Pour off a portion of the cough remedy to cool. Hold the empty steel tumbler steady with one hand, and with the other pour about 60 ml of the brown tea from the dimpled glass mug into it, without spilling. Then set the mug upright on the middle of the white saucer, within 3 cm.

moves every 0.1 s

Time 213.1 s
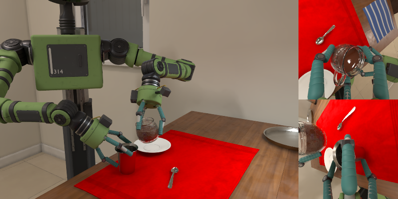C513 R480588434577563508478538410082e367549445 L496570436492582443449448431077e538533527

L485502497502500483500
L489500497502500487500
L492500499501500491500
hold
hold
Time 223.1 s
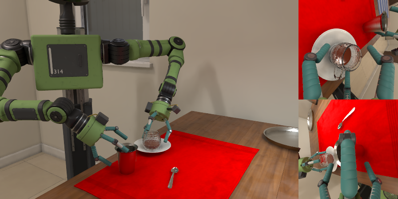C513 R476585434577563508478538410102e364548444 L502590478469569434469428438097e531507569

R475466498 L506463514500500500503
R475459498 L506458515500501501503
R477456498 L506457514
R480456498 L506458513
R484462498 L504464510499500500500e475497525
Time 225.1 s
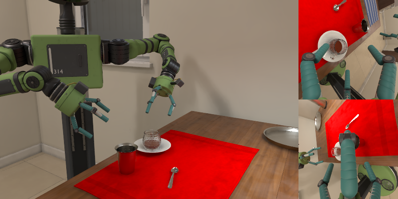C513 R463561432577563508479538410102e351537440 L506566486469568434469427439100e514503589

hold
hold
hold
hold
hold
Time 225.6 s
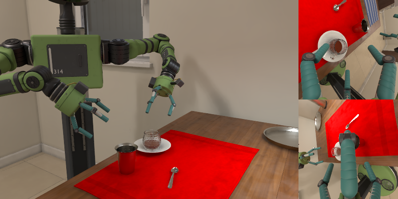C513 R463561432577563508479538410102e351537440 L506566486469568434469427439100e514503589

done
